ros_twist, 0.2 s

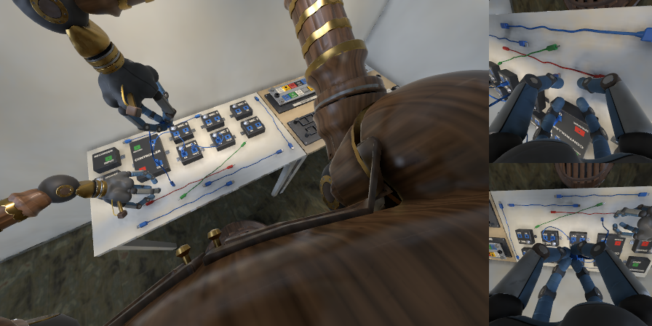R 513 32 381, 0 -17 -99, 71 70 -12, 12, tips 0 -13 177, 17 -4 178, -5 18 179, -11 0 176. L 492 227 64, 5 -53 -85, -76 53 -38, 44, tips 0 32 179, 32 0 179, 0 -31 179, -32 0 179. Base. Camera 94 -27 758, 42 -22 -88, -46 -89 0

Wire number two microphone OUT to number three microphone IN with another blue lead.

right_twist: {linear: {x: 0.000, y: 0.000, z: 0.000}, angular: {x: 0.00, y: 0.00, z: 0.00}}
right_gripper: {position: 0.000}
right_thumb: {thumb_x: 0.000, thumb_y: 0.000, thumb_z: 0.000}
right_index: {index_x: 0.000, index_y: 0.000, index_z: 0.000}
right_middle: {middle_x: 0.000, middle_y: 0.000, middle_z: 0.000}
right_ring: {ring_x: 0.000, ring_y: 0.000, ring_z: 0.000}
left_twist: {linear: {x: 0.000, y: 0.000, z: 0.000}, angular: {x: 0.00, y: 0.00, z: 0.00}}
left_gripper: {position: 0.043}
left_thumb: {thumb_x: 0.000, thumb_y: 0.000, thumb_z: 0.000}
left_index: {index_x: 0.000, index_y: 0.000, index_z: 0.000}
left_middle: {middle_x: 0.000, middle_y: 0.000, middle_z: 0.000}
left_ring: {ring_x: 0.000, ring_y: 0.000, ring_z: 0.000}
cmd_vel: {linear: {x: 0.000, y: 0.000}, angular: {z: 0.00}}
